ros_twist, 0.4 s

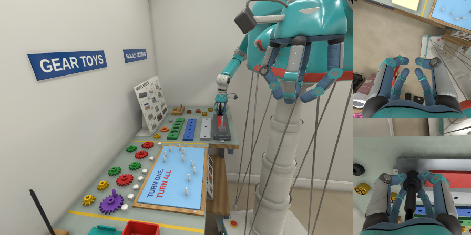R 172 -400 61, 3 -7 -100, 87 49 -1, 34, tips 0 -23 123, 24 0 123, 0 24 123, -23 0 123. L 314 413 399, 1 0 -100, 72 -70 0, 21, tips 0 18 123, 18 0 123, 0 -17 123, -17 0 123. Base. Camera 510 667 477, -3 -93 -37, -100 6 -7

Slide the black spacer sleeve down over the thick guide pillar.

right_twist: {linear: {x: 0.001, y: -0.001, z: 0.065}, angular: {x: 0.00, y: 0.00, z: 0.02}}
right_gripper: {position: 0.055}
right_thumb: {thumb_x: 0.000, thumb_y: -0.037, thumb_z: 0.002}
right_index: {index_x: 0.036, index_y: 0.000, index_z: 0.002}
right_middle: {middle_x: 0.000, middle_y: 0.037, middle_z: 0.002}
right_ring: {ring_x: -0.041, ring_y: 0.000, ring_z: 0.002}
left_twist: {linear: {x: 0.000, y: 0.000, z: 0.000}, angular: {x: 0.00, y: 0.00, z: 0.00}}
left_gripper: {position: 0.022}
left_thumb: {thumb_x: 0.000, thumb_y: 0.000, thumb_z: 0.000}
left_index: {index_x: 0.000, index_y: 0.000, index_z: 0.000}
left_middle: {middle_x: 0.000, middle_y: 0.000, middle_z: 0.000}
left_ring: {ring_x: 0.000, ring_y: 0.000, ring_z: 0.000}
cmd_vel: {linear: {x: 0.000, y: 0.000}, angular: {z: 0.000}}
